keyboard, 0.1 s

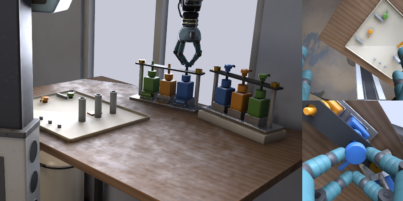R 154 296 1566, 3 100 0, 98 -3 18, 20, tips 19 -14 129, 19 22 130, -19 4 130, -19 -6 130. L -471 26 1593, 0 100 0, 100 0 -9, 112, tips 19 66 131, 19 -66 131, -19 -66 131, -19 66 131. Base. Camera 478, 2 28 96, 100 -6 0

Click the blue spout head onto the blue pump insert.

R> f2 x15
